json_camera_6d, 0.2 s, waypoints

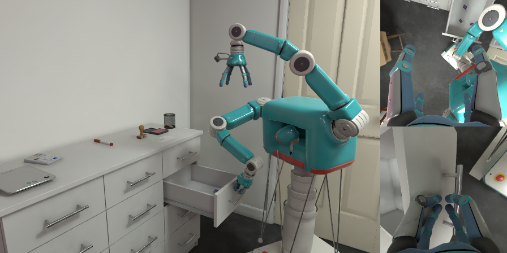R 264 344 1521, -26 73 63, 8 67 -74, 14, tips 0 -14 123, 13 0 123, 0 14 123, -13 0 123. L 200 -188 1225, 0 97 23, -40 -21 89, 126, tips 0 73 123, 73 0 123, 0 -73 123, -73 0 123. Camera 782, 0 -97 -23
{"right": {"position": [0.264, 0.344, 1.521], "rotation": [0.962, 0.145, 0.233, 0.080, 0.666, -0.742], "gripper": 0.014, "thumb": [0.000, -0.014, 0.123], "index": [0.013, 0.000, 0.123], "middle": [0.000, 0.014, 0.123], "ring": [-0.013, 0.000, 0.123]}, "left": {"position": [0.200, -0.188, 1.225], "rotation": [-0.916, 0.094, -0.390, -0.401, -0.209, 0.892], "gripper": 0.126, "thumb": [0.000, 0.073, 0.123], "index": [0.073, 0.000, 0.123], "middle": [0.000, -0.073, 0.123], "ring": [-0.073, 0.000, 0.123]}}

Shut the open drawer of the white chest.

{"right": {"position": [0.240, 0.340, 1.536], "rotation": [0.966, 0.125, 0.227, 0.089, 0.663, -0.743], "gripper": 0.015, "thumb": [0.000, -0.014, 0.123], "index": [0.013, 0.000, 0.123], "middle": [0.000, 0.014, 0.123], "ring": [-0.014, 0.000, 0.122]}, "left": {"position": [0.200, -0.188, 1.225], "rotation": [-0.916, 0.093, -0.390, -0.401, -0.209, 0.892], "gripper": 0.126, "thumb": [0.000, 0.073, 0.123], "index": [0.073, 0.000, 0.123], "middle": [0.000, -0.073, 0.123], "ring": [-0.073, 0.000, 0.123]}}
